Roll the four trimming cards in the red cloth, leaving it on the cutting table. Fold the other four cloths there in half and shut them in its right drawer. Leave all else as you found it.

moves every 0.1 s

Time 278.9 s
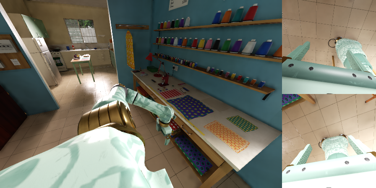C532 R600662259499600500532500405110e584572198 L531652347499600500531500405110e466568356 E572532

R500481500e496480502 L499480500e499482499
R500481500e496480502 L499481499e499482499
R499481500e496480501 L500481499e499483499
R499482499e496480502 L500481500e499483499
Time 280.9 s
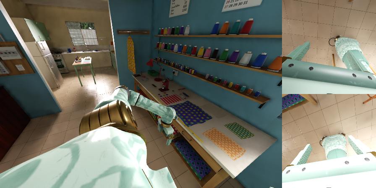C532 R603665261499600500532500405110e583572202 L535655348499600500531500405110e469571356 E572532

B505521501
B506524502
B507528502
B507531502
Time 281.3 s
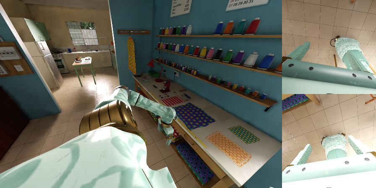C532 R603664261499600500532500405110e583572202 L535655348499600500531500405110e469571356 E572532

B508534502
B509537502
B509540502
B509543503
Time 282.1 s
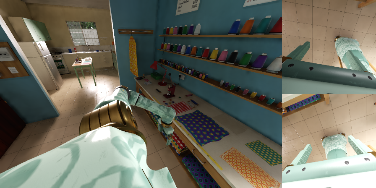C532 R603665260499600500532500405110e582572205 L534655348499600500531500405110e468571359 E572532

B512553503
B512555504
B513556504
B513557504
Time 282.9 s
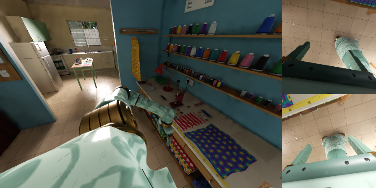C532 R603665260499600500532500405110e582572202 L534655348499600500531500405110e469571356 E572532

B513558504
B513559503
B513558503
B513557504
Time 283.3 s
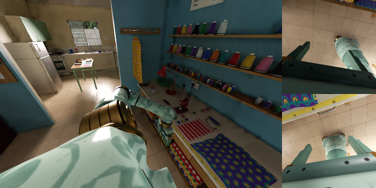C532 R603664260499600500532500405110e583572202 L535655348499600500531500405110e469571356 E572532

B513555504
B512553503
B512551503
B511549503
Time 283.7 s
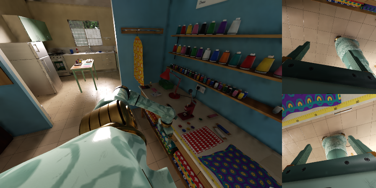C532 R603664260499600500532500405110e583572202 L535655348499600500531500405110e469571355 E572532

B511547503
B510545503
B510542503
B509539502
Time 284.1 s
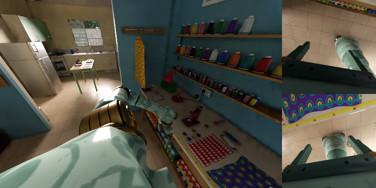C532 R603664260499600500532500405110e583572201 L535655347499600500531500405110e469571355 E572532

B508536502
B508533502
B507530502
B506527502
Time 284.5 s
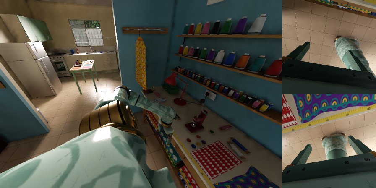C532 R603664260499600500532500405110e583572203 L535655348499600500531500405110e469571357 E572532

B505523502
B505519501
B504516501
B503512501
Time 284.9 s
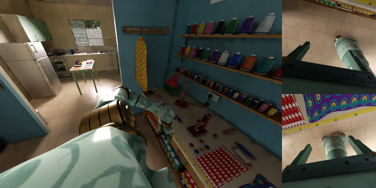C532 R603664260499600500532500405110e583572202 L535655348499600500531500405110e469571355 E572532

B502508500
B501504500
hold
hold
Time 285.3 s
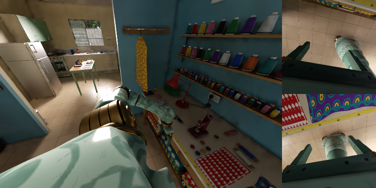C532 R603664260499600500532500405110e583572201 L535655347499600500531500405110e469571355 E572532

hold
hold
hold
E493502
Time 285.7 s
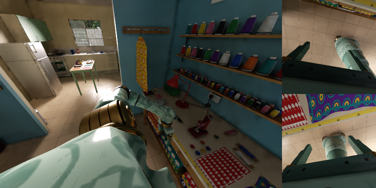C532 R603664260499600500532500405110e583572202 L535655348499600500531500405110e469571355 E572532

E473507
E443515
E410523
E382530
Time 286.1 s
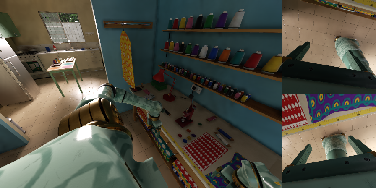C534 R597663275499600500545500411110e585571214 L517654352499600500544500410110e450570351 E564534

E361534
E351537
E352537
E364534
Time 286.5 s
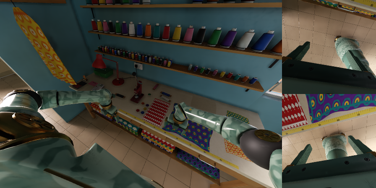C542 R551660324500600499587500451110e575567266 L442650342500600499587500451110e387566304 E530542

E387528
E418520
E452512
hold
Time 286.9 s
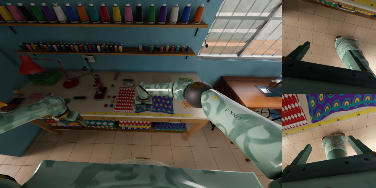C549 R500657339500600499600500496110e547565299 L394647305500600499600500496110e363563247 E503549

hold
hold
hold
hold
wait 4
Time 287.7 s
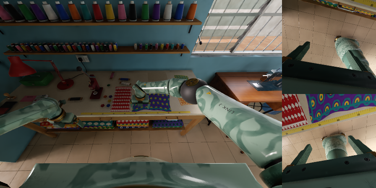C550 R494657339500600499600500501110e544564302 L390647300500600499600500501110e362563240 E500550

R500499500e503500502 Le499501500
Re504501503 L500499500
Re505502504 Le498503499
Re505501504 Le498503499
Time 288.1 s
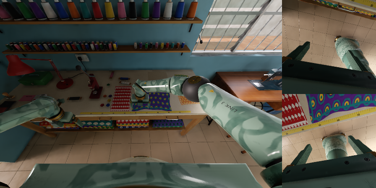C550 R494653339500600499600500501110e545562302 L390643300500600499600500501110e362561240 E500550

R500499499e505502504 L501499499e498503499
Re505502504 Le498503499
Re506503505 Le497504499
Re506503506 Le497505499
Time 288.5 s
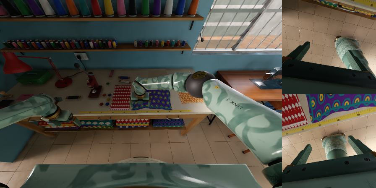C550 R494648338500600499600500501110e547557304 L390638299500600499600500501110e361557239 E500550

Re506504505 Le497505499
Re506504505 Le497505499
Re507504506 L500499499e497506499
R500499499e507505506 L500499499e497506499
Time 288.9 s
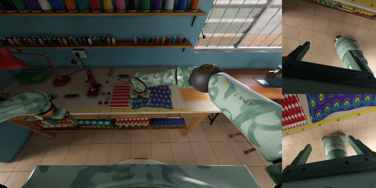C550 R494641337500600499600500501110e550552305 L390631298500600500600500501110e359552237 E500550

Re507505505 Le498506499
Re506505505 Le498506499
Re506506505 Le498507499
Re506506505 Le498507499
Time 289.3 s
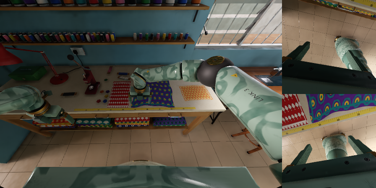C550 R494632335500600499600500501110e553546306 L390622297500600500600500501110e358547235 E500550

Re506506505 Le498506499
Re506507505 Le499506499
Re505506504 Le499506499
Re504505504 Le499505499
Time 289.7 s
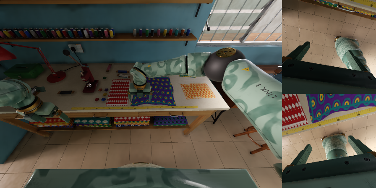C550 R494622333500600499600500501110e555539305 L390613294500600500600500501110e358539232 E500550

Re505506504 L500500499e500506499
Re505507504 Le500506498
Re505507504 Le500505498
R500499499e504507504 L500500499e501506498
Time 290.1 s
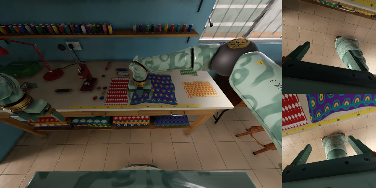C550 R494614330500600499600500501110e557533304 L390604291500600500600500501110e358533229 E500550

Re504507504 Le501506498
Re504507504 Le501505498
Re504507504 Le502505499
R500500499e504508504 Le502505498
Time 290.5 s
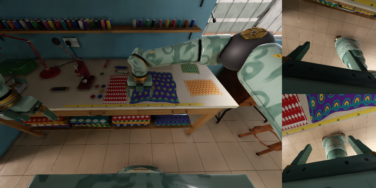C550 R494605327500600499600500501110e559528303 L390595288500600500600500501110e359526225 E500550

Re504508504 Le503505498
Re504508504 L500500499e503505498
Re504508504 Le504505498
Re504508504 Le504505498
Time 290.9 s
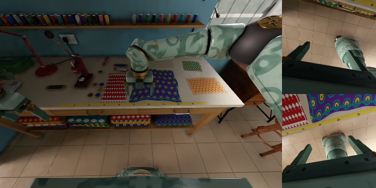C550 R494596323500600499600500501110e561522301 L390586285500600500600500501110e360519220 E500550

R501501499e503508504 Le504506498
Re503507503 Le505505498
Re502507503 Le505505498
Re502507503 L500501500e504504499
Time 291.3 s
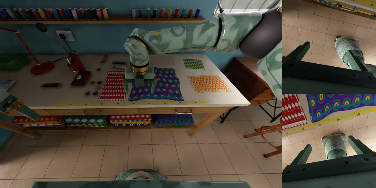C550 R494588320500600499600500501110e562518299 L390578281500600500600500501110e362514215 E500550

R500500500e501505502 Le503503499
Re501504502 Le503503499
Re501504502 Le503503499
hold
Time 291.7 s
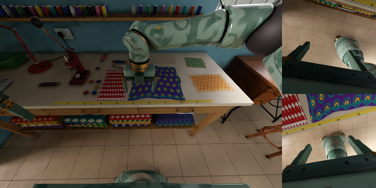C550 R494584318500600499600500501110e563516298 L390574279500600500600500501110e364511213 E500550

Re501503501 Le501502500
R500501499 L500501499
hold
hold
hold
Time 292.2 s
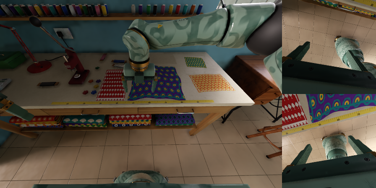C550 R494584318500600499600500501110e563516298 L390574279500600500600500501110e364511212 E500550

hold
B502502500
B505505500
L500500500 B509508500
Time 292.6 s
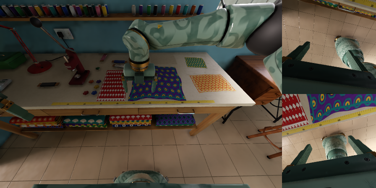C550 R494584318500600499600500501110e563516298 L390574279500600500600500501110e364511212 E500550

B513510500
B516513500
B519516500
B521518501
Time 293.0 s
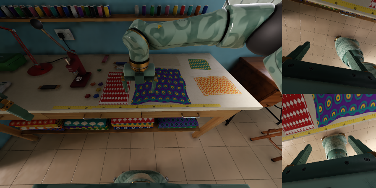C550 R494584318500600499600500501110e564516297 L390574279500600500600500501110e365511211 E500550

B523519501
B525521500
B526522500
B527523500
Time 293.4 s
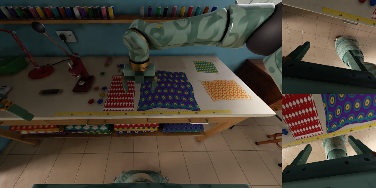C550 R494584318500600499600500501110e563516298 L390574279500600500600500501110e364511212 E500550

B526522501
B526522501
B526521500
B524520500
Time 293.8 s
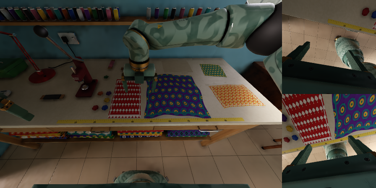C550 R494584318500600499600500501110e563516298 L390574279500600500600500501110e364511212 E500550

B522519500
B519516500
B516514500
B513511501
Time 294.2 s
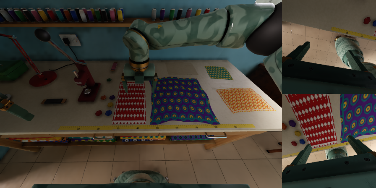C550 R494584318500600499600500501110e563516297 L390574279500600499600500501110e364511211 E500550

B510508501
B507506500
hold
hold
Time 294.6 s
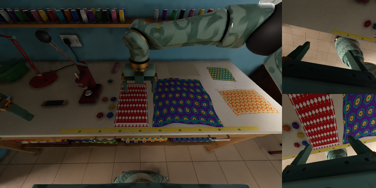C550 R494584318500600499600500501110e563516298 L390574279500600499600500501110e364511212 E500550

hold
hold
hold
R515500497500507500497 L496504507500507500497
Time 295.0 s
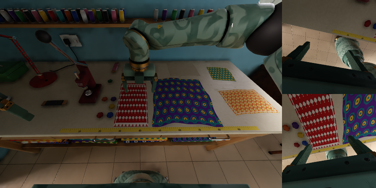C550 R494584318500600499600500501110e563516298 L390574279500600499600500501110e364511212 E500550

R530501493500514500500 L492508514500514500494
R536501492500516500500 L491510517500516500500
R536501492500516500495 L490510517500516500497
R535501492500517500500 L489511516501517500500
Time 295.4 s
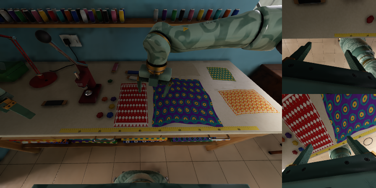C550 R510584315500600500597500476102e577516296 L386579287501600499597499475101e361519219 E500550

R535501492499516500497 L490510516501517501496
R536501492499516500500 L490510517500516501500
R536501492500516499500 L491510517500516500497
R535501493500516499500 L491510517501516500500
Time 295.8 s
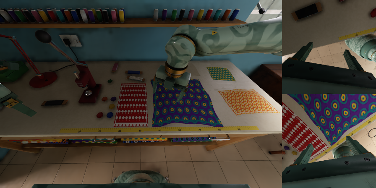C550 R526585312500600500588500453099e592516290 L381583294501600499587499452094e358529225 E500550

R535501492500517500495 L490510516501517501497
R535501492499517500500 L490510516500517501500
R536501492499516500497 L490510517500516501497
R535502493500516499500 L490510518501516500500
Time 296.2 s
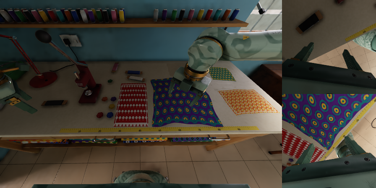C550 R539585309499600499575500434091e606518281 L377588301500600499575499433088e358543232 E500550

R535501492500516499497 L490510517501516500497
R536501492500516500500 L490510516500516501500
R535501492500516500500 L490510516500516501496
R535501493500516499500 L491510517501516501500
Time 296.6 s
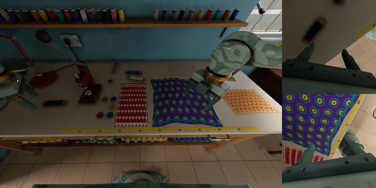C550 R557586305499600500554500416088e617521270 L372593309501600499553499415081e361554239 E500550

R535501492500517499495 L490510517501517501497
R535502492500517500500 L490509517500517500500
R536501492500516500497 L490509517500516500497
R535501492499516499500 L490509517501516501500
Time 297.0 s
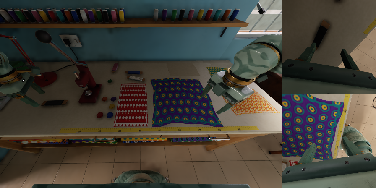C550 R572587302499600500532500405080e627526257 L368597316501600499530499405075e365561246 E500550

R535501492499516499497 L489510517501516501497
R535501493500516500500 L489510517501516501500
R535502493500516500500 L491509515501515501500
R536502492500516499500 L495505509501509501500e506504509
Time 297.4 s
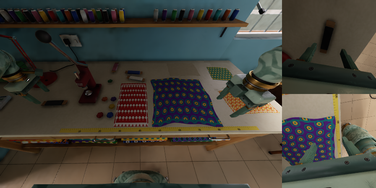C550 R587588299499600500508500400077e632532244 L364602323500600500507500400072e370568254 E500550

R536501492500516499495 L498501503e501500503
R535500492500517499500 L499499500500500500500e499498500
R533501493500516499500 L500499499500500500500
R520501496500509500500 L500499500
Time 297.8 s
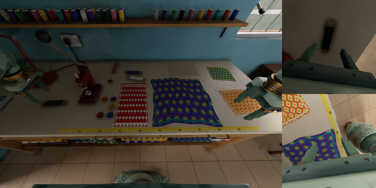C550 R602588296499600500484500401072e635538233 L364602323500600500506500400072e370567254 E500550

R507500498
hold
R500499500500500499500
hold
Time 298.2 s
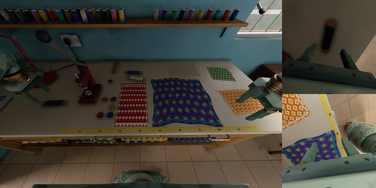C550 R603588296500600500484500401072e635539231 L364602324500600500507500400072e370567254 E500550

hold
hold
L500510501500500500495
L501520502500500500489
L501524503
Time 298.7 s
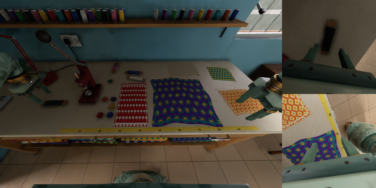C550 R602588296500600500484500401072e635539232 L364606324500600500507500400061e371570255 E500550

L501523503500500500495
L501523503
L501521503
L501513501
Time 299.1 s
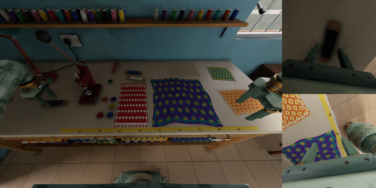C550 R602588296500600500484500401072e635539231 L364616326500600500507500400056e375575255 E500550

L501504500
hold
hold
hold
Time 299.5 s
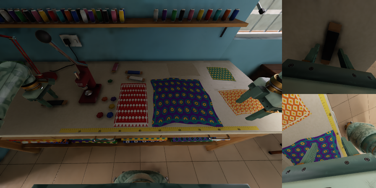C550 R602588296500600500484500401072e635539231 L365618326500600500507500400056e375576255 E500550

L500501500e503504500
L500503500
L500505499
L499504499
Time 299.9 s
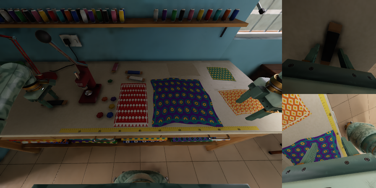C550 R602588296500600500484500401072e635539231 L364619326500600500507500400056e376577255 E500550

L500504500
L500504500
L500504500
L500504500
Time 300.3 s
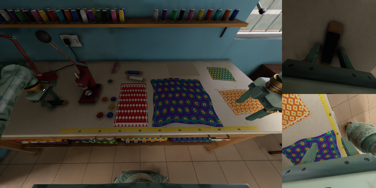C550 R602588296500600500484500401072e635539231 L364621326500600500507500400056e376578255 E500550

L500504499
L500500500
hold
hold
L500499499
